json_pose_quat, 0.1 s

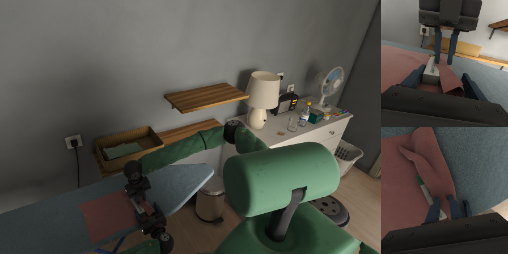R 704 100 19, 0 -11 -99, 0 -99 11, 22. L 663 93 -4, 100 0 0, 0 -100 0, 88. Base. Camera -119 344 975, 72 -45 -53, -50 -86 4
{"right": {"position": [0.704, 0.100, 0.019], "rotation": [0.054, 0.999, 0.001, 0.000], "gripper": 0.022}, "left": {"position": [0.663, 0.093, -0.004], "rotation": [0.000, -0.706, 0.002, -0.708], "gripper": 0.088}, "base": [0.000, 0.000, 0.000]}

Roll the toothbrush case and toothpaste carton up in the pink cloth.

{"right": {"position": [0.704, 0.107, 0.018], "rotation": [0.055, 0.999, 0.001, 0.000]}}
